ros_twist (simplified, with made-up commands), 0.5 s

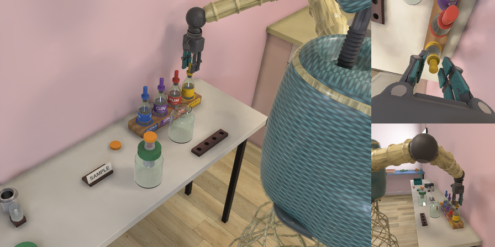R 698 -405 209, 1 0 -100, 98 -21 1, 37. Base. Camera -39 1032 1197, 35 -69 -63, -85 -51 8

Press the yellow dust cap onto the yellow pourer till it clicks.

twist: {linear: {x: -0.065, y: 0.013, z: 0.121}, angular: {x: 0.00, y: 0.00, z: 0.01}}
gripper: {position: 0.080}
cmd_vel: {linear: {x: 0.000, y: 0.000}, angular: {z: 0.000}}
